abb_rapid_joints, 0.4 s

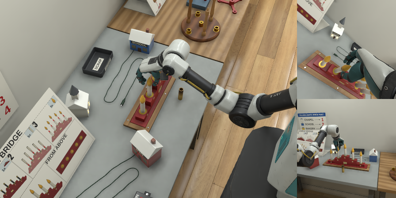R joints 25 8 93 10 -80 -5, 561 -274 155, 0 -2 -100, 100 9 0, 30, tips 15 25 124, 24 69 125, 7 69 125, -10 41 66, -22 39 60. Torso joints 456. Base. Camera 205 518 1236, 24 -53 -81, -91 -41 0
MoveAbsJ [24.6,8.2,92.5,10.4,-80.4,-4.8], vmax, fine, tool0;
g_MoveTo 29.5;
Set_thumb [15.2,24.8,124.2];
Set_index [23.5,69.3,125.2];
Set_middle [6.6,69.2,125.2];
Set_ring [-10.0,40.6,65.8];
Set_little [-21.6,39.2,59.6];
Set_torso [455.7];
Set_base [0.0,0.0,0.0];

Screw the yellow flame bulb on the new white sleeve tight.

MoveAbsJ [37.0,17.6,75.2,47.9,-94.4,-57.6], vmax, fine, tool0;
g_MoveTo 23.7;
Set_thumb [15.2,28.8,124.2];
Set_index [23.5,65.4,125.2];
Set_middle [6.6,64.2,125.2];
Set_ring [-10.0,40.6,66.0];
Set_little [-21.4,39.2,59.6];
Set_base [0.0,0.1,0.0];
